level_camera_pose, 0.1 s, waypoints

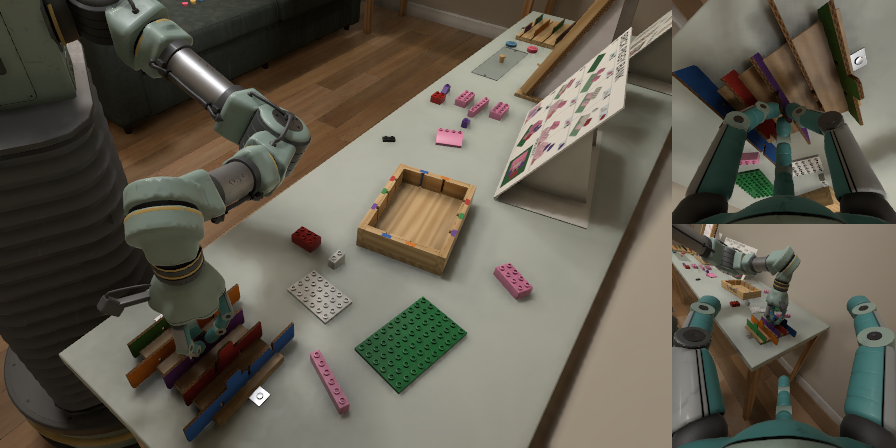R -524 390 320, 99 7 13, 11 26 -96, 142, tips 0 -82 147, 71 41 147, -71 41 147. L -174 582 378, 0 100 0, -79 0 61, 7, tips 0 11 148, 10 -6 148, -10 -6 148. Base. Camera 642, 2 68 73, 100 -3 0
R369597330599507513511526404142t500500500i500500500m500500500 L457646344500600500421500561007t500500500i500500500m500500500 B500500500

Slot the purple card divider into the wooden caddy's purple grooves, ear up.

R369597330599507513511525404142 L457646344500600500421500561003t500501498i494504499m500501498
